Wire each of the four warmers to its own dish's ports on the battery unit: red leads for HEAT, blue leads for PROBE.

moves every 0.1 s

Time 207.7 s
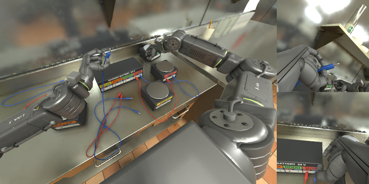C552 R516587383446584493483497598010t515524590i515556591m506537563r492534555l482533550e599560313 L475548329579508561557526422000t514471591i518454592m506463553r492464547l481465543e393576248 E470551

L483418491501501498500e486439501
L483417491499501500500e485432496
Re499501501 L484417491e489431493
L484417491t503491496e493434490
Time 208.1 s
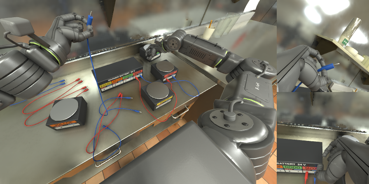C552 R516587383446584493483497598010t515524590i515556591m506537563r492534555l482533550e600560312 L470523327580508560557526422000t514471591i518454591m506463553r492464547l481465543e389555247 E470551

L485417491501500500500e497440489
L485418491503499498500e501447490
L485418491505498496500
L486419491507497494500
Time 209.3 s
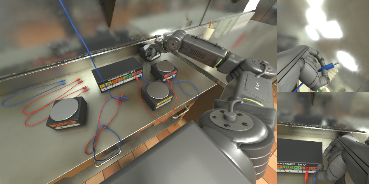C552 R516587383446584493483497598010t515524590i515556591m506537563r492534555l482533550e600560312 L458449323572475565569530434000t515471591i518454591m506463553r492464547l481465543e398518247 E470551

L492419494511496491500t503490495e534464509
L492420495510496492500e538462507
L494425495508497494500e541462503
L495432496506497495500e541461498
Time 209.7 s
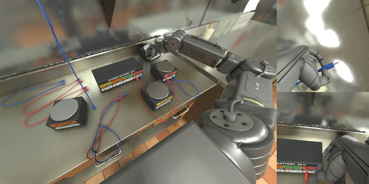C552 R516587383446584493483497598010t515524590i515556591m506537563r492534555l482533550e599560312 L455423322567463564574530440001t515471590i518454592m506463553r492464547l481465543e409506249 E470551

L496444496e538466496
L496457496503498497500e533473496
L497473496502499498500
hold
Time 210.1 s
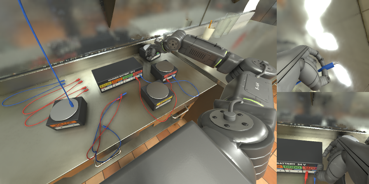C552 R515587383446584493483497598010t515524590i515556591m506537563r492534555l482533550e599560313 L454407321565459564576530442001t516471590i518454592m506463553r492464547l481465543e420497248 E470551

hold
Lt502493497i499506497
Lt501496498i498504498
Lm500500501r500500501l501500501
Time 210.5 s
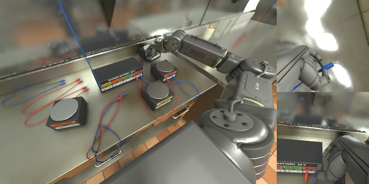C552 R515587383446584493483497598010t515524590i515556591m506537563r492534555l482533550e599560312 L454406322565458564576530442001t516472591i516453592m506463553r492464547l481465543e421496247 E470551

hold
Lt500495498i500503499
hold
L499500497
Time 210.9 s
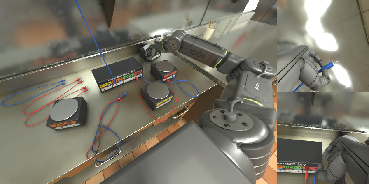C552 R515587383446584493483497598010t515524590i515556591m506537563r492534555l482533550e599560313 L454406322565458564576530443001t516471590i515453592m506463554r492464548l482465544e421496248 E470551

hold
hold
Li501505497m500500501r500500501
hold
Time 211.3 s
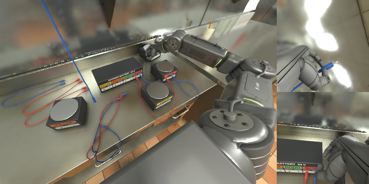C552 R515587383446584493483497598010t515524590i515556591m506537563r492534555l482533550e599560313 L454406321565458564576530443001t516471590i515453592m506463554r492464548l482465544e421496247 E470551

hold
hold
hold
hold
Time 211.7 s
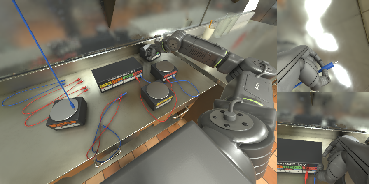C552 R515587383446584493483497598010t515524590i515556591m506537563r492534555l482533550e599560313 L454406321565458564576530443001t516471590i515453592m506463555r492464549l482465544e421496247 E470551

hold
hold
hold
hold
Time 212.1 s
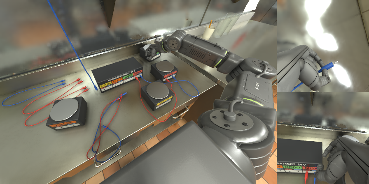C552 R515587383446584493483497598010t515524590i515556591m506537563r492534555l482533550e599560313 L454406321565458564576530443001t516471590i515453592m506463555r492464549l482465544e421496247 E470551

hold
hold
hold
hold
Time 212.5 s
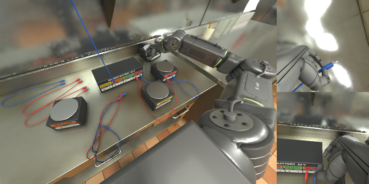C552 R515587383446584493483497598010t515524590i515556591m506537563r492534555l482533550e599560313 L454406321565458564576530443001t516471590i515453592m506463555r492464549l482465544e421496247 E470551

hold
Lt499496499
hold
hold
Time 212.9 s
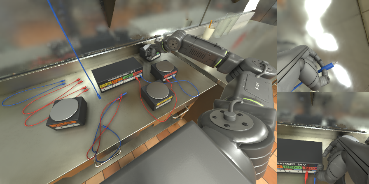C552 R515587383446584493483497598010t515524590i515556591m506537563r492534555l482533550e599560313 L454406321565458564576530443001t515472591i515453592m506463555r492464549l482465544e421496247 E470551

hold
hold
hold
hold
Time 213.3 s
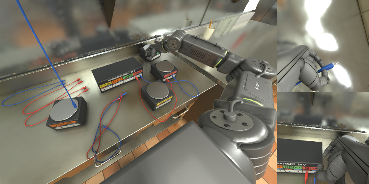C552 R515587383446584493483497598010t515524590i515556591m506537563r492534555l482533550e599560313 L454406321565458564576530443001t514472591i515453592m506463555r492464549l482465544e421496247 E470551

hold
hold
hold
hold
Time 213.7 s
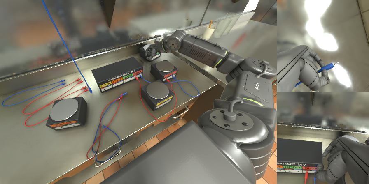C552 R515587383446584493483497598010t515524590i515556591m506537563r492534555l482533550e599560313 L454406321565458564576530443001t514472591i515453592m506463555r492464549l482465544e421496247 E470551

hold
hold
hold
hold
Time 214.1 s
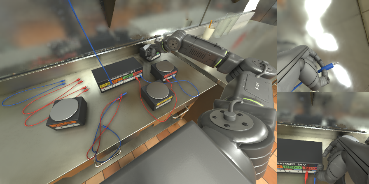C552 R515587383446584493483497598010t515524590i515556591m506537563r492534555l482533550e599560313 L454406321565458564576530443001t514472591i515453592m506463555r492464549l482465544e421496247 E470551

hold
hold
hold
hold
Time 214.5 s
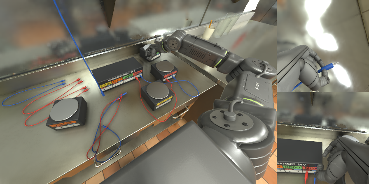C552 R515587383446584493483497598010t515524590i515556591m506537563r492534555l482533550e599560313 L454406321565458564576530443001t514472591i515453592m506463555r492464549l482465544e421496247 E470551

hold
hold
hold
hold
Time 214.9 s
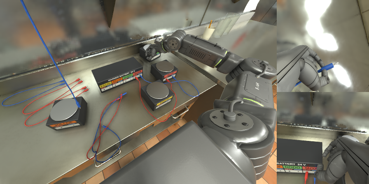C552 R515587383446584493483497598010t515524590i515556591m506537563r492534555l482533550e599560313 L454406321565458564576530443001t514472591i515453592m506463555r492464549l482465544e421496247 E470551

hold
hold
hold
hold
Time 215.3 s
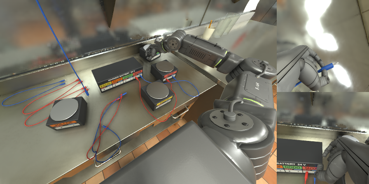C552 R515587383446584493483497598010t515524590i515556591m506537563r492534555l482533550e599560313 L454406321565458564576530443001t514472591i515453592m506463555r492464549l482465544e421496247 E470551

hold
hold
hold
hold
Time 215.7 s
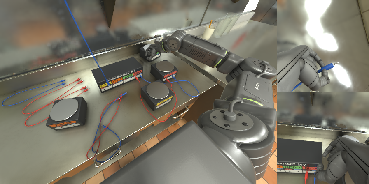C552 R515587383446584493483497598010t515524590i515556591m506537563r492534555l482533550e599560313 L454406321565458564576530443001t514472591i515453592m506463555r492464549l482465544e421496247 E470551

hold
hold
hold
hold
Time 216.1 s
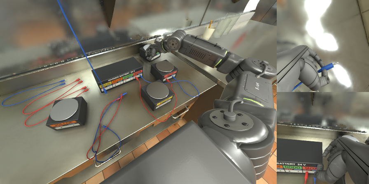C552 R515587383446584493483497598010t515524590i515556591m506537563r492534555l482533550e599560313 L454406321565458564576530443001t514472591i515453592m506463555r492464549l482465544e421496247 E470551

hold
hold
hold
hold
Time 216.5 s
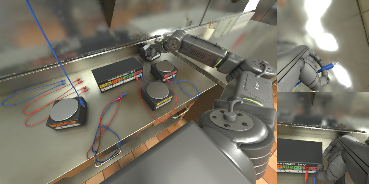C552 R515587383446584493483497598010t515524590i515556591m506537563r492534555l482533550e599560313 L454406321565458564576530443001t514472591i515453592m506463555r492464549l482465544e421496247 E470551

hold
hold
hold
hold
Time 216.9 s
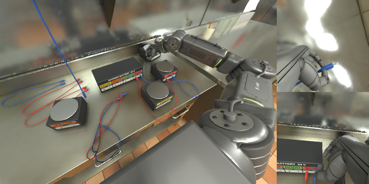C552 R515587383446584493483497598010t515524590i515556591m506537563r492534555l482533550e599560313 L454406321565458564576530443001t514472591i515453592m506463555r492464549l482465544e421496247 E470551

hold
hold
hold
hold
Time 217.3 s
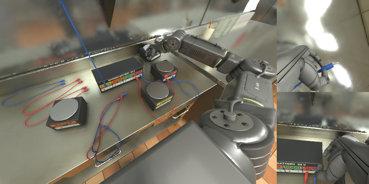C552 R515587383446584493483497598010t515524590i515556591m506537563r492534555l482533550e599560313 L454406321565458564576530443001t514472591i515453592m506463555r492464549l482465544e421496247 E470551

hold
hold
hold
hold
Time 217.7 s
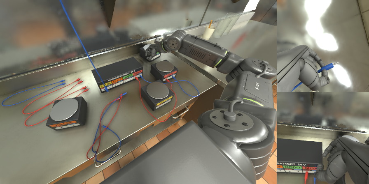C552 R515587383446584493483497598010t515524590i515556591m506537563r492534555l482533550e599560313 L454406321565458564576530443001t514472591i515453592m506463555r492464549l482465544e421496247 E470551

hold
hold
hold
hold
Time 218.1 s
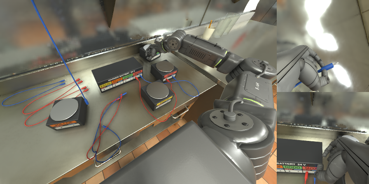C552 R515587383446584493483497598010t515524590i515556591m506537563r492534555l482533550e599560313 L454406321565458564576530443001t514472591i515453592m506463555r492464549l482465544e421496247 E470551

hold
hold
hold
hold
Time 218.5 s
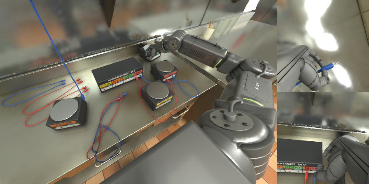C552 R515587383446584493483497598010t515524590i515556591m506537563r492534555l482533550e599560313 L454406321565458564576530443001t514472591i515453592m506463555r492464549l482465544e421496247 E470551

hold
hold
hold
hold
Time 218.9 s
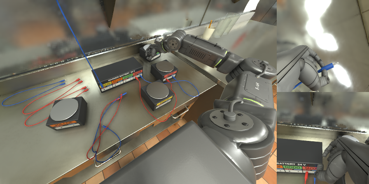C552 R515587383446584493483497598010t515524590i515556591m506537563r492534555l482533550e599560313 L454406321565458564576530443001t514472591i515453592m506463555r492464549l482465544e421496247 E470551

hold
hold
hold
hold
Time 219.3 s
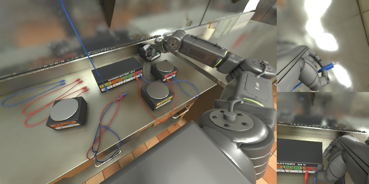C552 R515587383446584493483497598010t515524590i515556591m506537563r492534555l482533550e599560313 L454406321565458564576530443001t514472591i515453592m506463555r492464549l482465544e421496247 E470551

hold
hold
hold
hold
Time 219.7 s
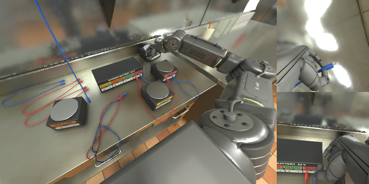C552 R515587383446584493483497598010t515524590i515556591m506537563r492534555l482533550e599560313 L454406321565458564576530443001t514472591i515453592m506463555r492464549l482465544e421496247 E470551

hold
hold
hold
hold
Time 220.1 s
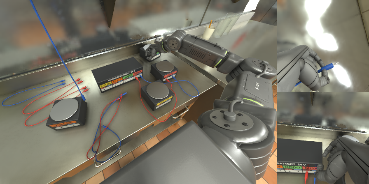C552 R515587383446584493483497598010t515524590i515556591m506537563r492534555l482533550e599560313 L454406321565458564576530443001t514472591i515453592m506463555r492464549l482465544e421496247 E470551

hold
hold
hold
hold
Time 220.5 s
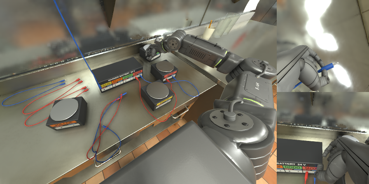C552 R515587383446584493483497598010t515524590i515556591m506537563r492534555l482533550e599560313 L454406321565458564576530443001t514472591i515453592m506463555r492464549l482465544e421496247 E470551

Lt501495497i501504498
hold
hold
hold
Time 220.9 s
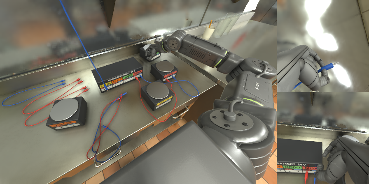C552 R515587383446584493483497598010t515524590i515556591m506537563r492534555l482533550e599560313 L454406321565458564576530443001t515471590i516453592m506463555r492464549l482465544e421496247 E470551

hold
hold
hold
hold
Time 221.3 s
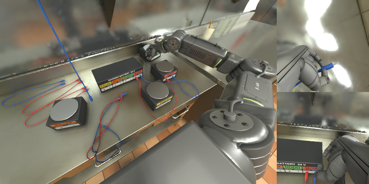C552 R515587383446584493483497598010t515524590i515556591m506537563r492534555l482533550e599560313 L454406321565458564576530443001t515471590i516453592m506463555r492464549l482465544e421496247 E470551

hold
hold
hold
hold
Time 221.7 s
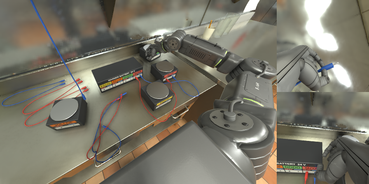C552 R515587383446584493483497598010t515524590i515556591m506537563r492534555l482533550e599560313 L454406321565458564576530443001t515471590i516453592m506463555r492464549l482465544e421496247 E470551

hold
hold
hold
hold
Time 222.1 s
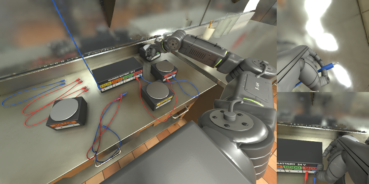C552 R515587383446584493483497598010t515524590i515556591m506537563r492534555l482533550e599560313 L454406321565458564576530443001t515471590i516453592m506463555r492464549l482465544e421496247 E470551

hold
hold
hold
hold
